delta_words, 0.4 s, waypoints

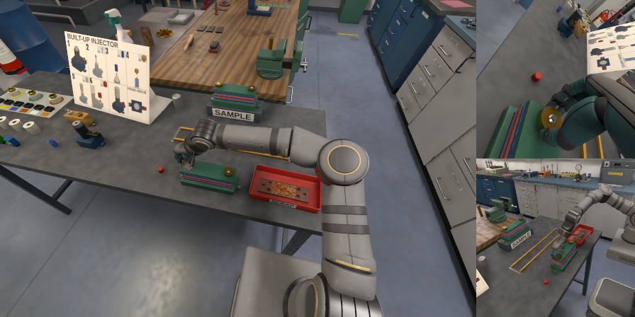R -174 557 411, 1 100 -1, -83 1 56, 23, tips 9 21 104, 20 57 105, 4 57 105. Base. Head 13 52. Camera 647, 0 79 61, 100 0 0

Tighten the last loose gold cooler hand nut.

R up 1 cw 49 close 15t508529489i497480493m500490497 B500500500 E501500
